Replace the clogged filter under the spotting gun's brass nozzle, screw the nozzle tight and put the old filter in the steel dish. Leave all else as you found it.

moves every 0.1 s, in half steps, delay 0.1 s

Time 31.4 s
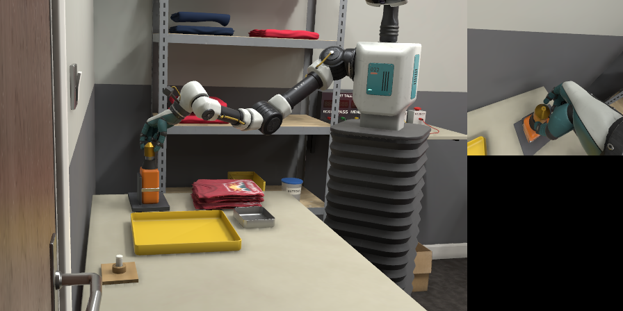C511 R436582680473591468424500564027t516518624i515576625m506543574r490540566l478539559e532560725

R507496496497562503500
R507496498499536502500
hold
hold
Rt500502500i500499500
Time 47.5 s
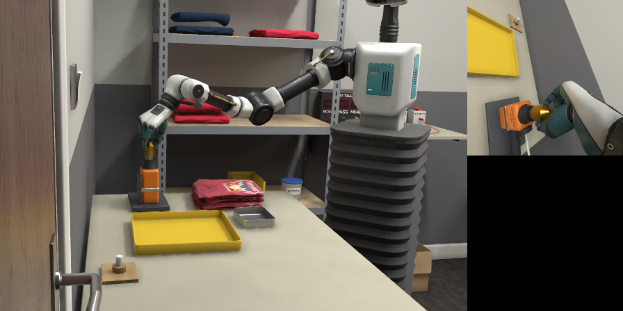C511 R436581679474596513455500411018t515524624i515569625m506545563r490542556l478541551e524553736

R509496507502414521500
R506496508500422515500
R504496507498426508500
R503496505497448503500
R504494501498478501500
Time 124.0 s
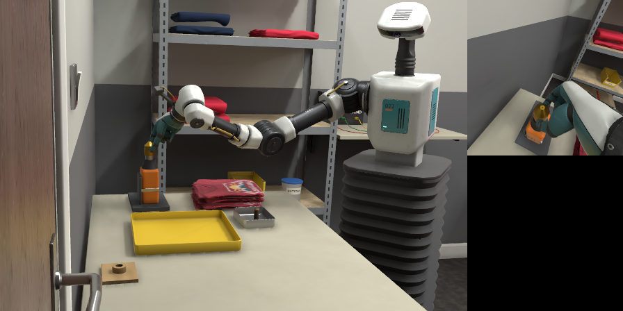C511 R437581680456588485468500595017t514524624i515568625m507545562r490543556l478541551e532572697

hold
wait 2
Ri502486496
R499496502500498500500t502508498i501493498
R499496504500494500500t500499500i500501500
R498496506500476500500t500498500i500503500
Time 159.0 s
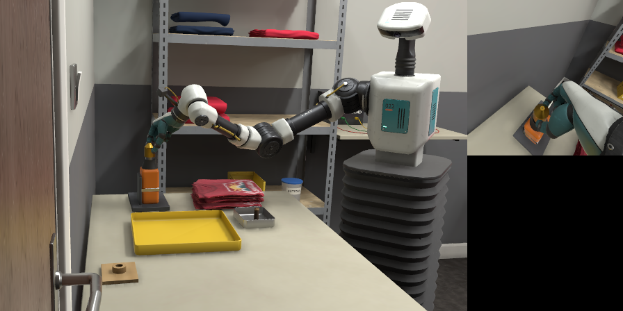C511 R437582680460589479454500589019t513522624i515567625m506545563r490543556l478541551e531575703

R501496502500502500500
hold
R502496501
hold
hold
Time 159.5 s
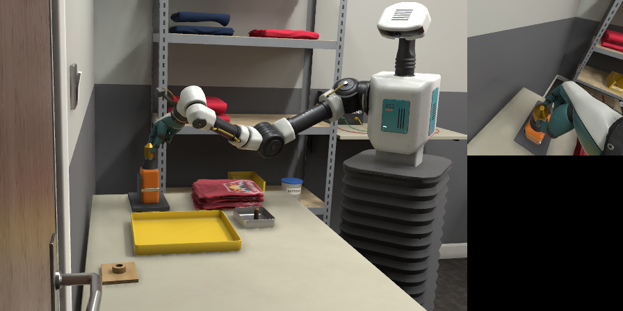C511 R437582680457588482461500592018t514523624i515567625m506545563r490543556l478541551e532575701

hold
R502496501500498500500t504513497i502489497
R500496500501492498500t501504499i500496499
R498496501501476496500t500499500i500501500
R497496503504456495500t500497500i500503500
R495496503510430488500t500495500i500505500
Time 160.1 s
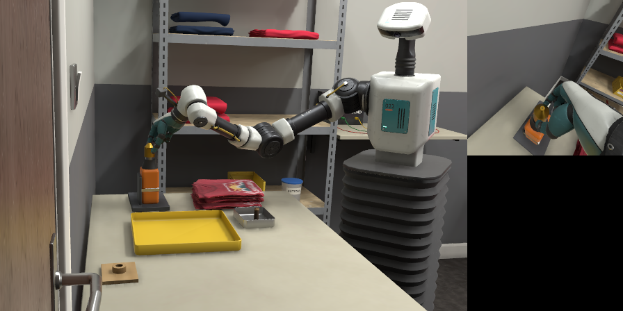C511 R436582680461589477450500586021t514521624i515569625m506545563r490543556l478541551e531576703

R495494503515412483500i500507500m500499505r500499502l500500501
R496492499521406483500t501498500m500498507r500498506l501498505
R497492495529406485500m500498507r500499504l501499504
R498492493536408489500m500500506l501498504
R498492491541410495500m500500505r500500502l501499503
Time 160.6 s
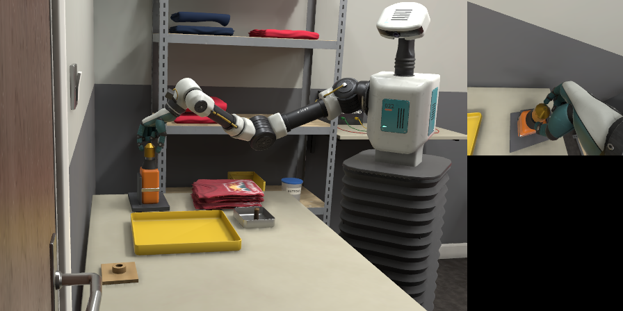C511 R436582680495598480403500522027t515517624i515576625m506543570r490541561l478540555e527572719

R501494490543410504500
R507496491541412510500r500500502
R509496496539412517500r500500502l500500502
R509496498535412524500r500500502
R511498499530408527500r500500502
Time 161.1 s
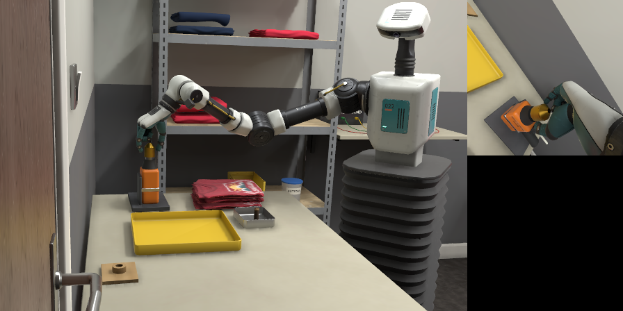C511 R436582679488598515419500441027t515517624i515576625m506543574r490541564l479539559e525568718

R512498501521408527500
R511496505513408527500r500499501
R510496507506412523500
R507496504500444515500r500499501
R504496501498480506500
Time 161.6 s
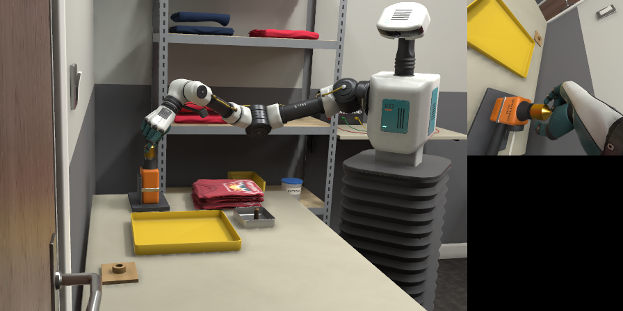C511 R436582679454589506488500401027t515517624i515576625m506543574r490540566l479539559e525564736

hold
hold
Rt500505500i500496500
Rt500512500i500489500
Ri500489500
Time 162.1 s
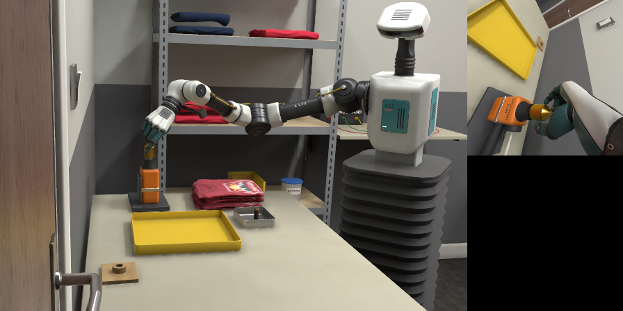C511 R436582679453588503492499400021t515521624i515572625m506543574r490540566l479539559e525563738

Rt500504499i501497499r500500499
Rt501511497i502490497m500500497r500500497l500501498
Rt502519494i503482494l501500497
R504496501500502500500t502521494i503481495m500500497r500500497l501501497
R504496499500524500500t502523494i503479494m500500497r500500497l501501497
R504496495500552500500m500500497r500500497
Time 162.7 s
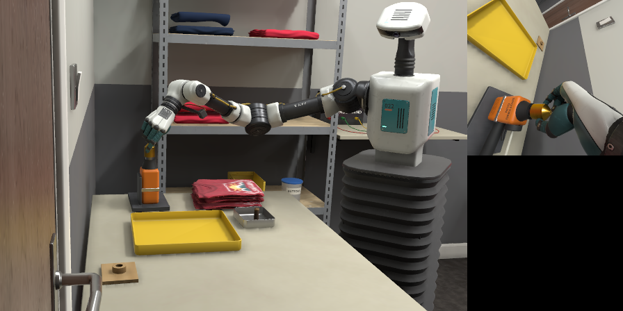C511 R436582679453588504491500400017t515524624i515569624m507543571r490540563l479539557e525563738

R502496494500570500500t502522494m500500497r500500497l500500498
R500496494500578500500m500500497r500500497l500500498
R497498495502582501500
R497498497502586501500t504522493m500500497r500501498l500501498
R497496497502582501500
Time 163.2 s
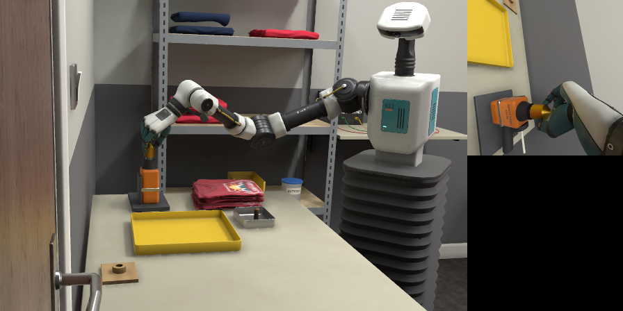C511 R436582679468589533428500430016t514524624i516568624m507544566r490540559l479540553e528574715

R498496499502568501500
R500496500502554501500t506524493m500501498r500501499l500501499
R502496501502542501500
R502494501502532501500
R504494501502520501500t509524493i502482495r499501499
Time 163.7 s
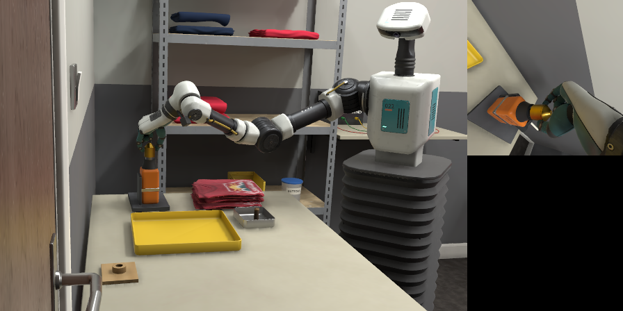C511 R435583679488589544403500474017t511524624i516567624m507544563r490541557l478542551e530569697

R504494501502510501500
R504494501502508501500
R504494501500508500500t511525493r500501499
R504496501500508500500
hold
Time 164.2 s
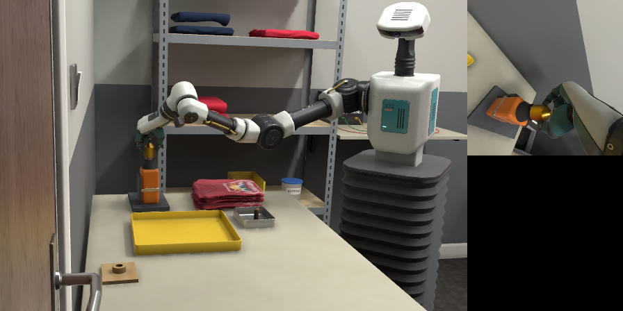C511 R435582678493589546401500485017t511523624i517567624m507545563r490543556l478542551e530566693

R504496501500504500500
Rt512525493
hold
hold
Rt507515497i500489498
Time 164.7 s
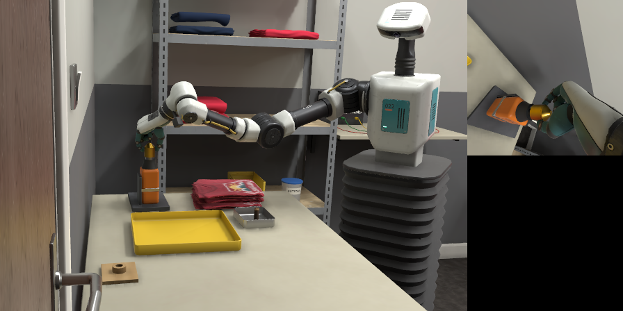C511 R435582679493589546401500487017t512523624i517567625m507545563r490543556l478542551e530565692

Rt501503500i500498500
Rt500498500i500502500
Rt500497500i500504500
Rt501492499i500508500m500500502r500499501l500499501
Rt503485499i500517500m500499506r500499502l500500503
Rt503489500i499512500m500498507r500498506l501498505
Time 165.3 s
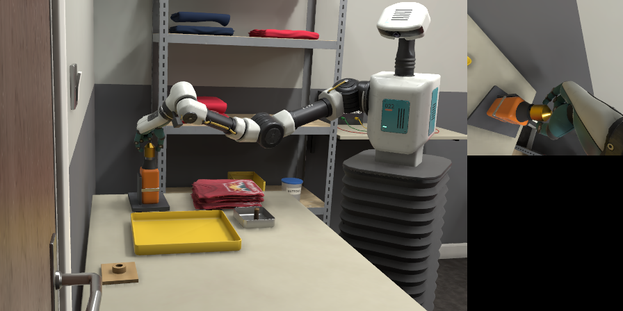C511 R435583678494589546401500487027t512517624i516574625m507544564r490542556l478541552e530565692

Rt502494500m500499507r500499504l500499503
Rm500500505r500497504l501498505
Rt501501500m500501504r500498503
Rr500499503
Rl500500502
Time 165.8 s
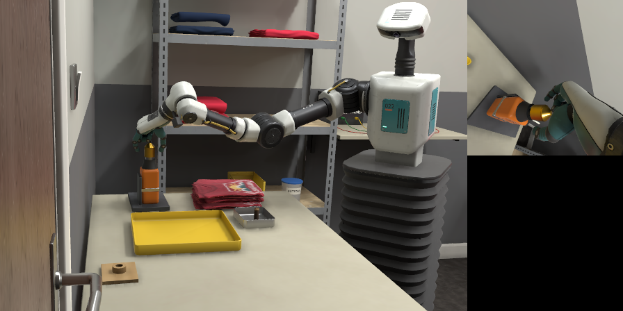C511 R435583678494589546401500488040t515509624i515584625m507543573r490539563l479539558e530565692

R504486501r500501501
R506466502r500501501
R513444504500498500500r500501501
R535428510502494501500r500501501
R556426516500488500500r500500501
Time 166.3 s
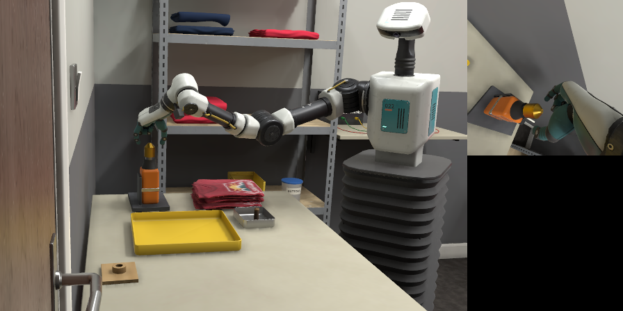C511 R437574679493589546401500486039t515509624i515584625m507544574r490540565l478539560e530563692

R571436520500486500500
R573448521501488498500
R564464516501490498500
R545476511501494498500
R524488505
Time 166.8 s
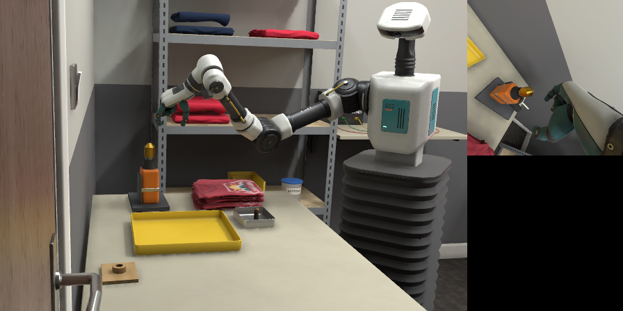C511 R454560684487588545403499475039t515509624i515584625m507544574r490540566l478539560e529571703

hold
hold
hold
hold
hold
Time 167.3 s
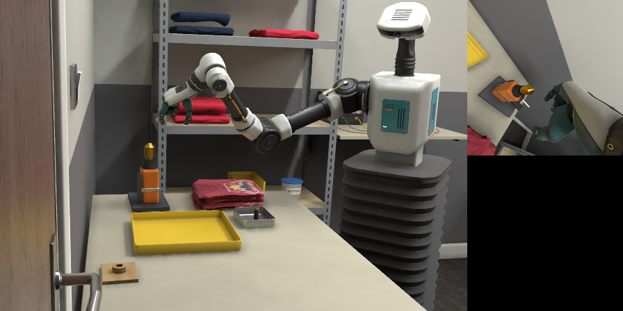C511 R455560684488588545403500475039t515509624i515584625m507544574r490540566l478539560e529571703

R504496501
hold
hold
hold
hold
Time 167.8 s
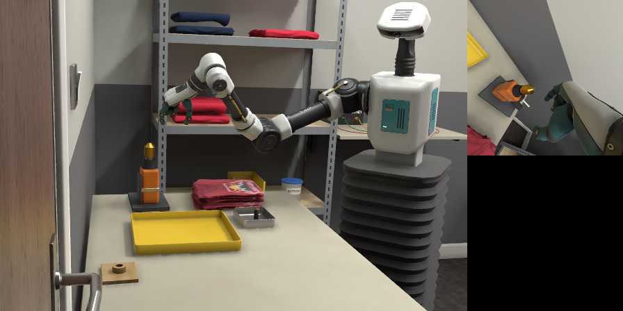C511 R455560684488588545403500475039t515509624i515584625m507544574r490540566l478539560e529571703

done
